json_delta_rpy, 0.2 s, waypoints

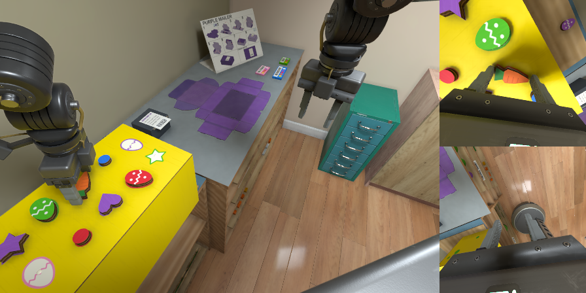R 436 -365 349, 0 0 -100, -81 -59 0, 50. L 479 187 267, 2 17 -98, 99 -12 0, 77. Base. Head -18 47. Camera 126 -25 674, 65 -21 -73, -31 -95 0

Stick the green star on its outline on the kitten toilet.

{"right": {"position": {"x": 1.1, "y": 0.7, "z": 0.3}}, "left": {"position": {"x": 3.4, "y": 9.4, "z": 19.4}, "rotation": {"roll": 0.1, "pitch": 0.4, "yaw": 0.0}, "grip": 0.58}}
